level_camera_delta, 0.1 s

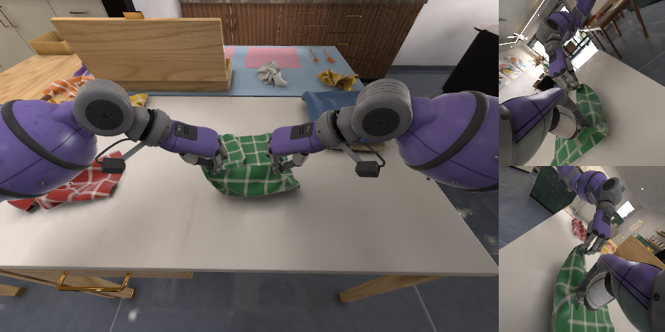R 71 343 281, -6 98 17, -97 -10 22, 0, tips 15 42 123, 22 53 126, 3 48 124, -12 47 121. L -89 343 280, 8 98 18, -99 10 -13, 0, tips 13 -61 115, 22 -51 123, 3 -55 124, -13 -51 122. Base. Head 0 50. Camera 1249, 0 77 64, 100 0 0

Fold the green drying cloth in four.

R500517482499497498500t505533482i497473487m502491495 L501516481498502502500t506489493i498515492m501509496r500500500 E501499
